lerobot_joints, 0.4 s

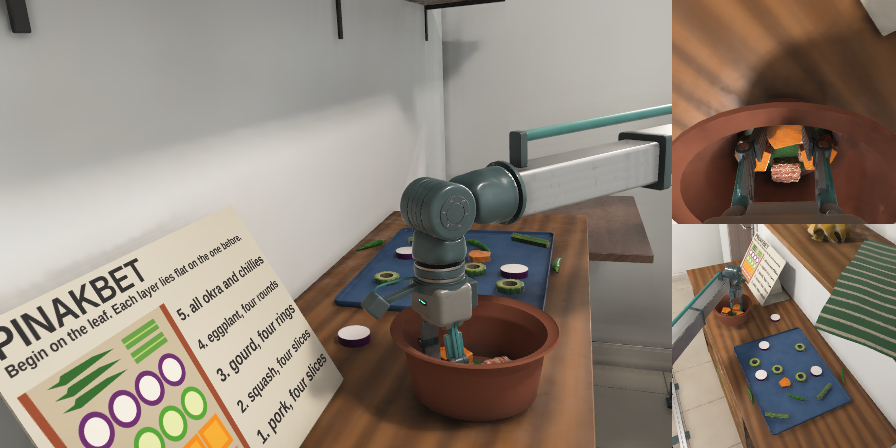R joints 35 89 242 242 0 -89 3, 821 -543 40, 0 0 -100, -62 -79 0, 43. Torso joints 657. Base. Camera 1489 -303 447, -84 -48 -26, -48 87 -8
{"j1.pos": 35.1, "j2.pos": 88.8, "j3.pos": 242.0, "j4.pos": 242.0, "j5.pos": -0.1, "j6.pos": -89.0, "j7.pos": 3.0, "grip.pos": 45, "t1.pos": 656.5, "forward.pos": 0.0, "left.pos": 0.0, "turn_left.pos": 0.0}

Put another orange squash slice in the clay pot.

{"j1.pos": 35.1, "j2.pos": 88.7, "j3.pos": 242.0, "j4.pos": 242.0, "j5.pos": -0.1, "j6.pos": -88.8, "j7.pos": 3.0, "grip.pos": 61, "t1.pos": 656.6, "forward.pos": -0.1, "left.pos": 0.0, "turn_left.pos": 0.0}
